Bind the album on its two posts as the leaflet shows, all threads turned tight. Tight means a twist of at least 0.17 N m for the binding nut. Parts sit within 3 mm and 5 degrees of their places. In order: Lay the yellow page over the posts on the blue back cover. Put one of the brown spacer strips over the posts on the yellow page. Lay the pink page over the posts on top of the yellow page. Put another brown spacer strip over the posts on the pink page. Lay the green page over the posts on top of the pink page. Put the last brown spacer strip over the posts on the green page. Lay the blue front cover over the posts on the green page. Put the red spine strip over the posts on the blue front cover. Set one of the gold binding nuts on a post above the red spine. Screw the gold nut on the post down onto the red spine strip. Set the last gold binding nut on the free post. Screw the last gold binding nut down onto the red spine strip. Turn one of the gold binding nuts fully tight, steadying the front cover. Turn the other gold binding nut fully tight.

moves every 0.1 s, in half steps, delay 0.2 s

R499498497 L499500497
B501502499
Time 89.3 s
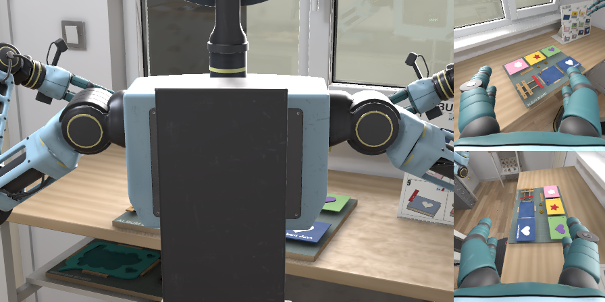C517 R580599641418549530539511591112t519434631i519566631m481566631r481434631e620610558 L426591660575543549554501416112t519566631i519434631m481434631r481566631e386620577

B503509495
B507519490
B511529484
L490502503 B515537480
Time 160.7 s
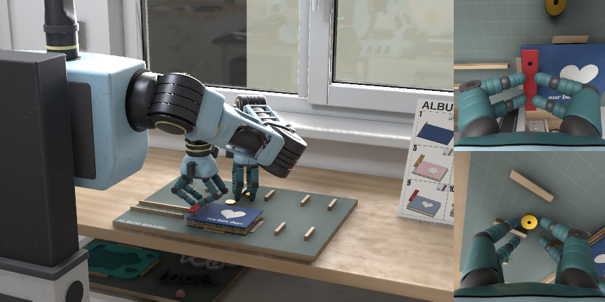C517 R510666702492600499509500400032t519476631i519524631m481524631r481476632e525614626 L483662670501600501590499457010t519514610i519488609m481489608r481512607e409607691

hold
Lt500495497m500502499
Rt500505500i500496501m500495500r500506500 L498500499t500494496i500506497m500504498r500498499
L497504501502500501500i500506496m500505498
Rt500505500m500495500r500506500 L497508501
Rt500505500i500494500m500495500r500505500 L497508501m500505497
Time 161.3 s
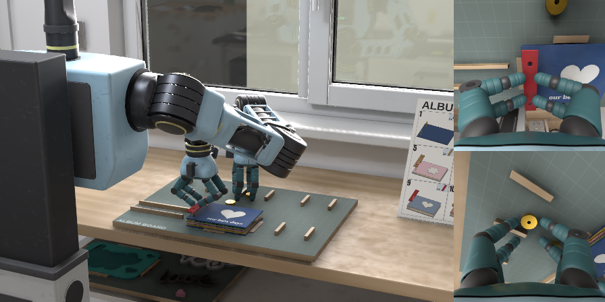C517 R510666702492600499509500400029t519478631i519523631m481522631r481478632e525613626 L483662670501600501590499457010t519514610i519488609m481489609r481512606e409607691

Rt500502500i500496500m500498500r500502500 L497508501
Rt500504499i500493498m500494498r500507498 L498506504
Rt500506498i500488496m500490497r500511496 L497504501
Rt500509496i500485494m500487495r500514494 L494504498
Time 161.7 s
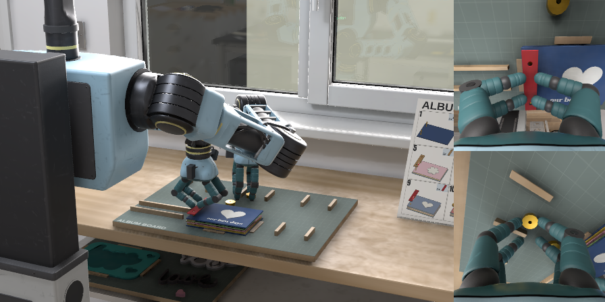C517 R510665702492600499509500400022t519482631i519520632m481518631r481483632e525613627 L483664670500600501590500457010t519514610i519488609m481489609r481510606e409607691

Rt500508497i500487495r500510496 L496504494
Rt500509497i500486495m500493497 L500504494
Rm500496499r500504499 L503502497
L500502500
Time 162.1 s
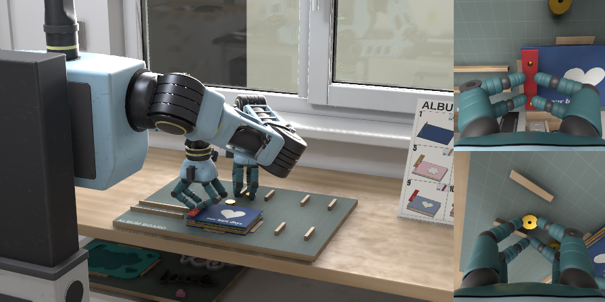C517 R510666702492600499509500400018t519483630i519518631m481507627r481494627e525614626 L482665670500600501590500457010t519514610i519488609m481489609r481510606e409607691

L496504500
L496506500
L496506500
hold
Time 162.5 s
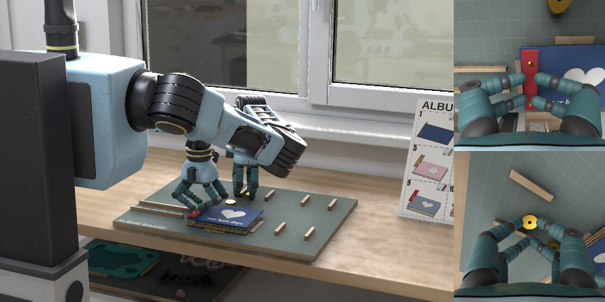C517 R510666702492600499509500400018t519484630i519518631m481507628r481494628e525614626 L483665670501600501590500457010t519514610i519488609m481489609r481510606e409608690

hold
L498500499
Rt500508498i500487496m500497499r500503499
hold
R498496499 Lt500495496i500505497m500503498
R498488499t500507497i500489496m500499499r500501499 Lt500498499i500502499m500501499
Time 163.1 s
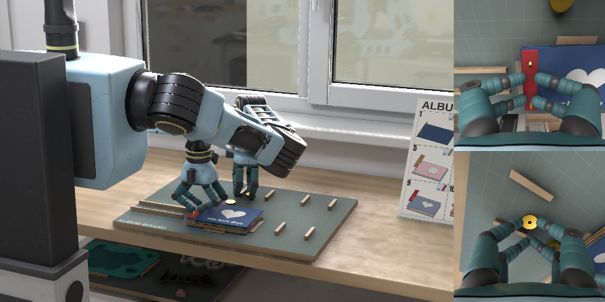C517 R510665702492600499509500400018t519484631i519518631m481507628r481494628e525614626 L483666670501600501590500457010t519514610i519488609m481489609r481510606e409608690

R498476499500496500500t500506498i500491497m500501500r500499500 Lt500501500i500499500m500499500r500501500
R496464498503480499500t500504499i500492498m500502501r500498501 Lt500504500i500496500m500497500r500503500
R496456498503458497500t500505499 Lt500506500i500494500m500494500r500506500
R495454496506430496500t500506498i500490497m500499500r500501500 Lt500508500i500491500m500490500r500509502
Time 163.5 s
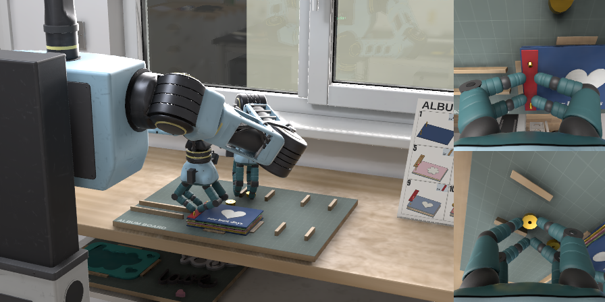C517 R510663702492600499511500401019t519483631i519518631m481509628r481493628e525613627 L483666670501600501590500457011t519515609i519487609m481488609r481511606e409608690

R494456493506408496500t500506498m500499499r500501499 L496496498t500507500r500508502
R491460490506394496500t500505499i500492498m500501500r500499500 L496478498t500505500r500506502e500500500
R487464484506388496500t500504499i500493498r500498501 L496458500499500497500r500504502
R480472479505388493500m500502501 L491430505493500486500t500499500
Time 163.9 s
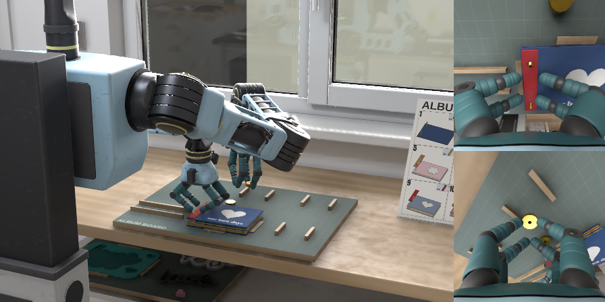C517 R509657701494600500547503412019t519484631i519519631m481509629r481493628e528609627 L483666670500600501590500457027t519522609i519480609m481480609r481519607e409608690

R476478473505388493500t500503499i500494498m500502501r500498501 L483414515488500471500
R474486470502386494500m500503501r500498501 L463418537481500456500
R474492468502386494500i500495499r500497501 L440436562477500445500
R472496467502386494500t500503499e511496485 L422458580473500439500
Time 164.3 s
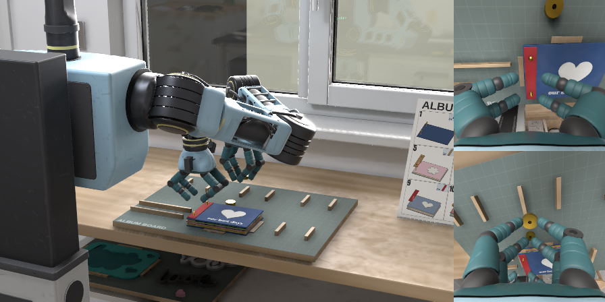C517 R507652698497600500590503456019t519483631i519519631m481510629r481491629e530606625 L482655671510600497590490457028t519522609i519478609m481478609r481522609e401607696

R472498467500388494500i500495498r500499500 L413472590472500437500
R472498467500388494500t500504499i500493498m500499500r500501500 L411480591473502435500
R472498467498388495500r500502499 L411482591473502435500
R473500465498386495500t500505498i500492497m500497499r500503499 L413484590474502437500
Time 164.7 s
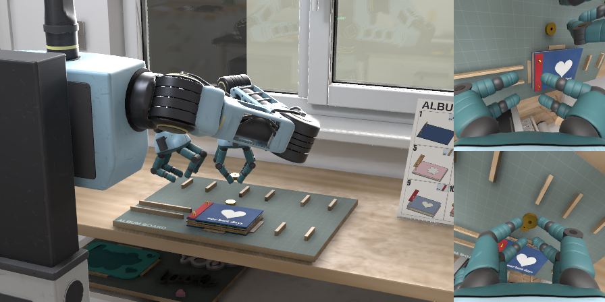C517 R503652693500600501598499518020t519483631i519519632m481512630r481489630e532605622 L471648683541589483581455461028t519522609i519478609m481478609r481522609e369612703

R473500465498386495500m500498499r500502499 L420486584476500443500
R475500466496388494500i500493498m500499500r500501500 L445490562484498459500
R477498467496388494500t500504499 L469494535
R477498467494388493500t500506498i500490497m500498499r500502499 L490498513497498490500
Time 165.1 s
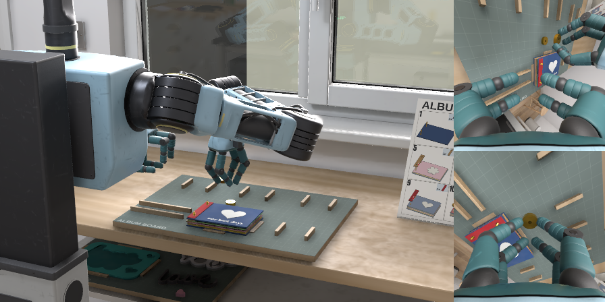C517 R498652688503600501568497573019t519483631i519519631m481510629r481491629e534603620 L458645697568567471560426469028t519522609i519478609m481478609r481522609e345614697

R477500467494390493500
R475504466494398493500
R473508465494414493500t500505499i500491497
R477518471495442496500
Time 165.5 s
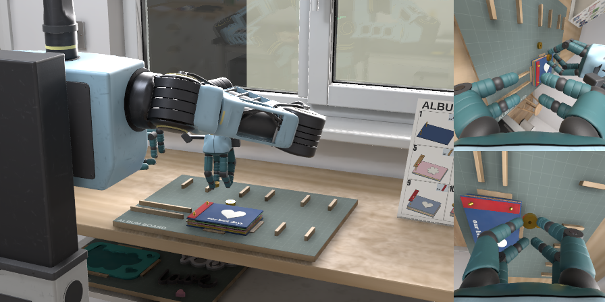C517 R495652683506600502512498599019t519484631i519519631m481509628r481493629e535601619 L456644700573562470555422471028t519522609i519478609m481478609r481522609e342615696

R484524481
R492524488
R496516494t500505498i500492497m500501500r500499500
R499508497t500504499i500493498m500502501r500498501
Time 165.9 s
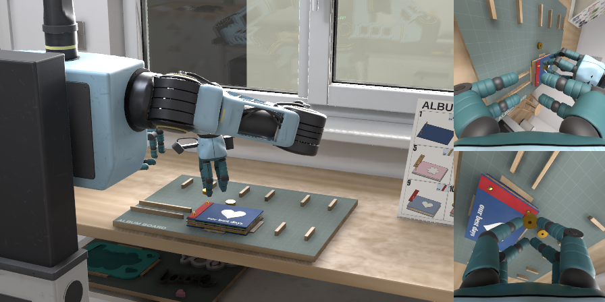C517 R491655679508600502480500598019t519483631i519518631m481509628r481493628e535601619 L456644700573562470555422471028t519522609i519478609m481478609r481522609e342615696

R499504497i500494498m500503501r500497501
Ri500493498m500501501r500499501
Rt500505498
hold
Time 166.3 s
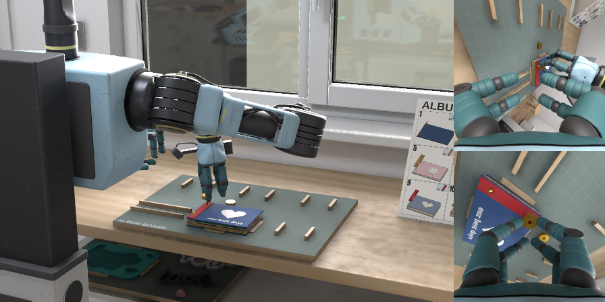C517 R491657678508600501480500598019t519483631i519519631m481511629r481491629e535602618 L456644700573562470555422471028t519522609i519478609m481478609r481522609e342615696

Rt500504498
Ri500494498m500501500r500499500
Ri500493498
Rt500506498i500490497m500498499r500502499
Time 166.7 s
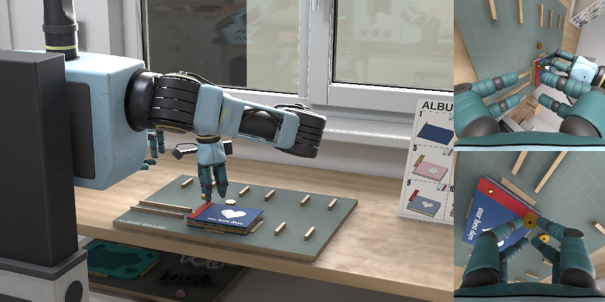C517 R491657678508600501480500598019t519483631i519519631m481510629r481491629e535602618 L456644700573562470555422471028t519522609i519478609m481478609r481522609e342615696

Rt500508498i500487496m500494498r500506498
Rt500509497i500486495m500493497r500507497
Ri500486495
R501500498t500508498i500487496m500497499r500503499
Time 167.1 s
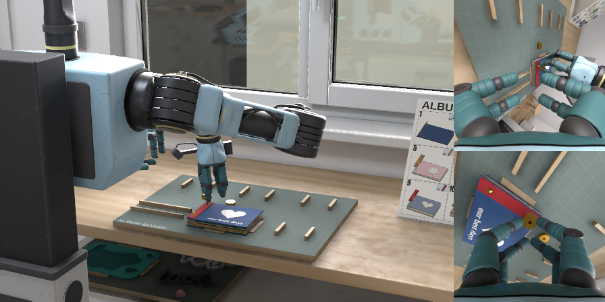C517 R491657678508600501480500598018t519484631i519518631m481507628r481494628e535602618 L456644700573562470555422471028t519522609i519478609m481478609r481522609e342615696

Rt500506498i500489496m500499500r500501499
Ri500490497m500501500r500499500
Rt500505498i500491497m500501500
Rt500504499i500493498m500502501r500498501
Rm500502501
Rt500506498i500491497m500499500r500501500
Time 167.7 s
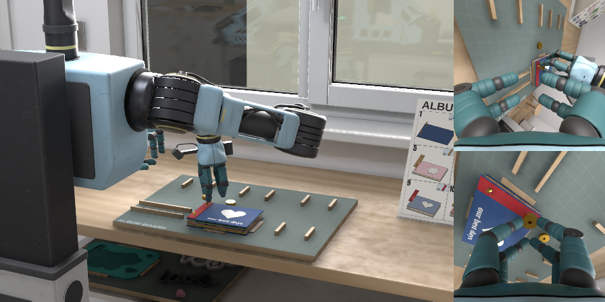C517 R491657678508600501480500598019t519483631i519518631m481509628r481493628e535602618 L456644700573562470555422471028t519522609i519478609m481478609r481522609e342615696

R499502497t500506498
R501504498m500499500r500500499
R501506498t500505499i500492498m500501500r500499500
R500506500t500504499i500493498
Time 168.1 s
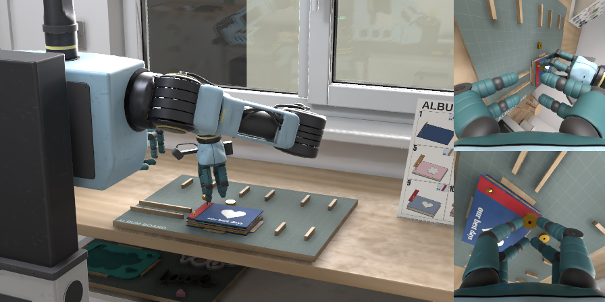C517 R491657678508600501480500598019t519483631i519518631m481509629r481493629e535602618 L456644700573562470555422471028t519522609i519478609m481478609r481522609e342615696

R498508499
R498510499r500499501
R499508497m500501501
hold
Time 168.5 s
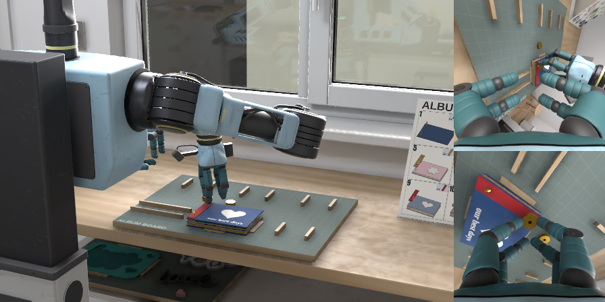C517 R491658678508600501480500598019t519483631i519519631m481510629r481492629e535603618 L456644700573562470555422471028t519522609i519478609m481478609r481522609e342615696

R501502498r500499500
Ri500494498m500501500
Rt500503499m500501500r500498500
Rm500502500
R499500497502506501500t500504499i500493498m500500499r500501500
R499500493502544501500t500506498i500491497m500497499r500503499
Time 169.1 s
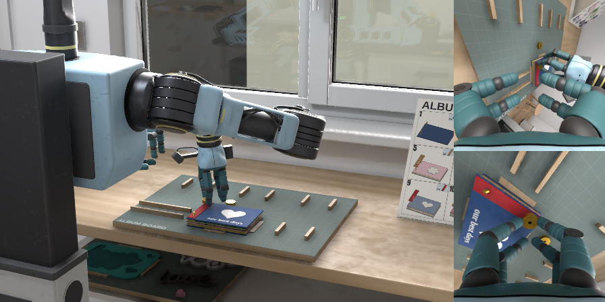C517 R491659678508600501480500598019t519483631i519519631m481511630r481490629e535603618 L456644700573562470555422471028t519522609i519478609m481478609r481522609e342615696

R499500487500588500500t500507497i500488496m500494498r500506498
R497500481500622500500t500508497
R493500480500636500500
R489498480500642500500t500507498m500498499r500502499
